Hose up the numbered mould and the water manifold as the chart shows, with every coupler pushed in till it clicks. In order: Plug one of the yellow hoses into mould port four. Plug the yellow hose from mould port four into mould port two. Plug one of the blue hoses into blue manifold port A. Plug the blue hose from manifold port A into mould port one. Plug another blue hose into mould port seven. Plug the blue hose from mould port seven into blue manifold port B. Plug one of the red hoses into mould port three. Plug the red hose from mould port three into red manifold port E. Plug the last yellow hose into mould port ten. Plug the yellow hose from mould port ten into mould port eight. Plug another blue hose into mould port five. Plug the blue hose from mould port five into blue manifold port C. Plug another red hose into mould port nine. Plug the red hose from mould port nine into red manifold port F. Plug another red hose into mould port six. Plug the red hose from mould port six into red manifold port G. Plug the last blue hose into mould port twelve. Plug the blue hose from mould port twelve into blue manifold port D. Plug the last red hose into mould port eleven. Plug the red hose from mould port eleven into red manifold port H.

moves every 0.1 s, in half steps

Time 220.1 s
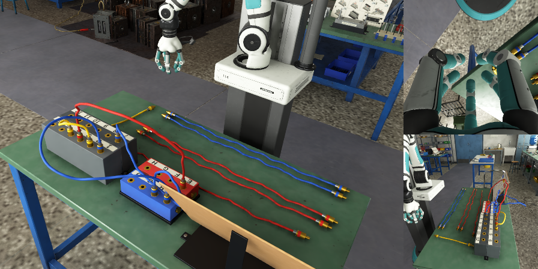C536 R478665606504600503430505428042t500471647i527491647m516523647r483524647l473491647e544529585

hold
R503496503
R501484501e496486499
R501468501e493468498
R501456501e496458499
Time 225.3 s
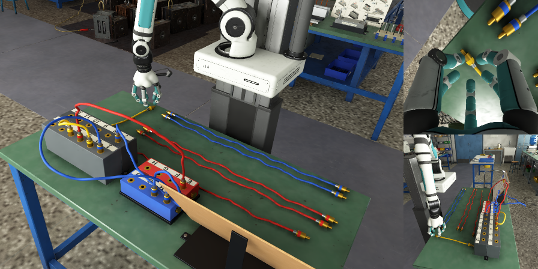C536 R456690576509599509431512429042t500471647i527491647m516523647r483524647l473491647e480530565

R501520504
R501536507501498501500
R500532506
R503520503
R504514501
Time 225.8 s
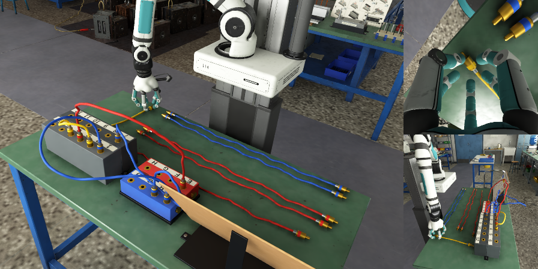C536 R456697577508599509432512428042t500471647i527491647m516523647r483524647l473491647e475535567

R504510501
R503508503
R503508503
R503506503
R503506503
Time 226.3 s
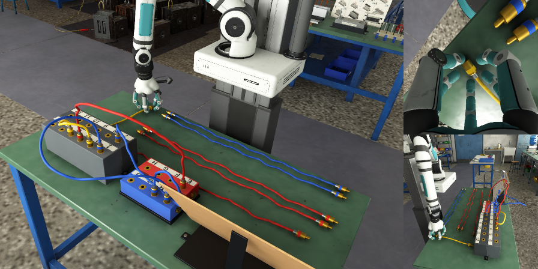C536 R457699577508599509432513428042t500471647i527491647m516523647r483524647l473491647e474537567

hold
hold
R501502501t500500499
hold
Rt500501500i498501500m499497500r501498500l502501500
